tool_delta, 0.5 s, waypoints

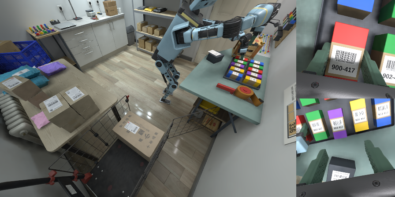R 843 382 907, 8 100 -6, -62 0 -78, 65. L 995 608 1032, 31 92 -25, -62 0 -78, 51. Base. Camera 1490, -1 77 64, 100 2 0

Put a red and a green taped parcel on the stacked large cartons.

R500500500 L513499473500500500496 B500500500
